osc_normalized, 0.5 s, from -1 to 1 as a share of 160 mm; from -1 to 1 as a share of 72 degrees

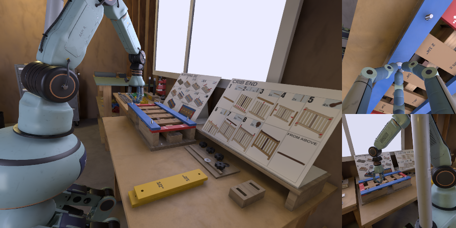R 318 270 138, 0 -1 -100, 100 1 0, 10, tips 0 -11 147, 12 7 147, -12 7 147. Base. Camera 81 -641 340, 45 85 -28, 89 -44 8

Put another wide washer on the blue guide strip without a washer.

[-0.007, 0.588, -0.042, 0.000, 0.000, 0.000, 1.00, 0.000, 0.000, 0.000, 0.000, 0.000, 0.000, 0.000, 0.000, 0.000, 0.000, 0.000, 0.000]
